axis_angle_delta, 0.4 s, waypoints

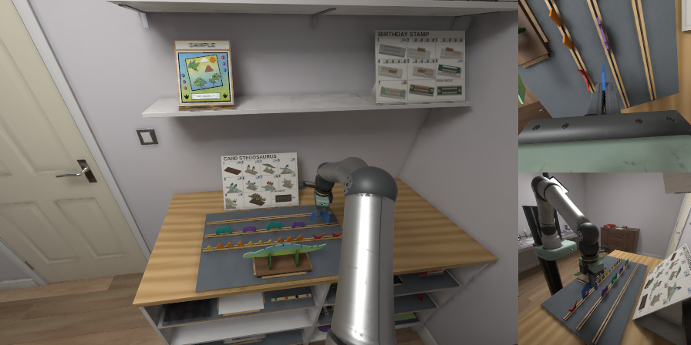R 640 -203 954, 1 0 -100, 96 -27 1, 3. Base. Camera 20 139 1603, 83 -10 -55, -12 -99 0

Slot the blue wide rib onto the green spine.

position: -4.4 6.4 4.6; rotation: 0.00 0.03 -1.00 27.4; gripper: 0.0
base: 0.0 0.0 0.0
